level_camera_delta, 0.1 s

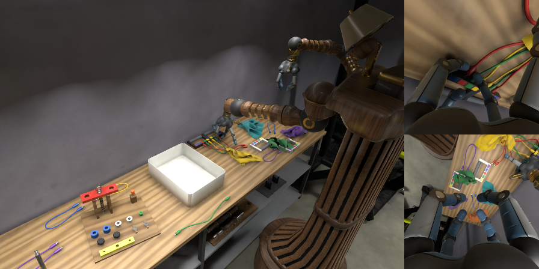R 583 684 1678, 0 100 0, -41 0 91, 44, tips 0 -32 178, 31 0 179, 0 31 178, -32 0 179. L 200 1147 1749, -19 97 -17, 71 2 -70, 162, tips 0 147 155, 22 1 177, 0 -34 132, -19 -1 178. Base. Camera 1170, 3 54 84, 100 -5 0

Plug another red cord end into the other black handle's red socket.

R500500500500500500501t500500500i500500500m500500500r500500500 L504497495507502496500t500501499i500500500m500500501r495504500 B500500500
